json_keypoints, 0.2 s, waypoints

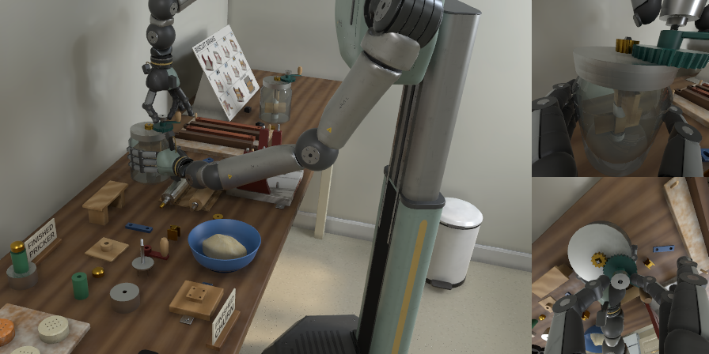R 591 -175 194, 0 -1 -100, -77 -64 0, 29, tips 0 -25 144, 23 85 142, 0 22 146, -23 82 144. L 627 -166 86, 61 -79 -9, -79 -61 1, 114, tips 0 67 146, 23 -64 147, 0 -65 147, -23 -65 147. Base. Camera 475 1311 792, -11 -88 -47, -99 10 6
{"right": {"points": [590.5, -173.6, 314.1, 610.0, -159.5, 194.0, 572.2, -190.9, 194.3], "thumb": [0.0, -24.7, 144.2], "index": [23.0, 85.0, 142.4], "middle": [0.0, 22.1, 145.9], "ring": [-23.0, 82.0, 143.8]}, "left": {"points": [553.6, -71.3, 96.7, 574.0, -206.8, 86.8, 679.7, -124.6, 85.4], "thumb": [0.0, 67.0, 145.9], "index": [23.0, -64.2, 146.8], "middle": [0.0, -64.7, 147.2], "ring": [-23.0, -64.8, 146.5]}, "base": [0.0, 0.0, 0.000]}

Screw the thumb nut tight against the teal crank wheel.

{"right": {"points": [590.6, -173.7, 314.4, 611.0, -158.9, 194.3, 571.5, -191.7, 194.5], "thumb": [0.0, -25.3, 144.1], "index": [23.0, 94.6, 135.8], "middle": [0.0, 23.8, 145.9], "ring": [-23.0, 95.2, 135.2]}, "left": {"points": [553.4, -71.7, 96.7, 579.7, -202.7, 86.8, 673.9, -129.4, 85.5], "thumb": [0.0, 43.4, 149.6], "index": [23.0, -51.2, 149.7], "middle": [0.0, -51.8, 150.0], "ring": [-23.0, -51.5, 149.5]}}
